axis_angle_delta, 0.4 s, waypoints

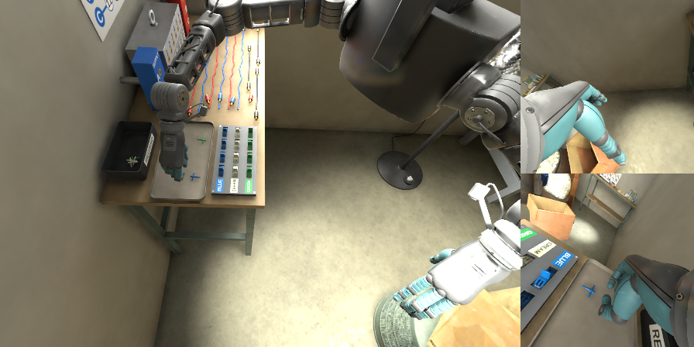R 647 -190 30, 0 1 -100, 68 73 0, 6, tips 18 32 107, 18 62 108, 6 43 74, -10 40 66. L 424 394 187, 0 0 -100, -100 0 0, 96, tips 15 12 123, 21 -106 124, 4 -106 125, -13 -107 122. Camera 731 234 700, -35 -36 -87, -78 62 5

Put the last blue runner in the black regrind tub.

right position: -2.2 2.3 -2.3; rotation: 0.80 0.60 -0.01 2.0; gripper: 0.6; thumb: 0.0 0.0 0.0; index: 0.1 -0.1 0.0; middle: 0.0 0.0 0.0; ring: 0.0 0.1 -0.1
left position: 0.0 0.0 0.0
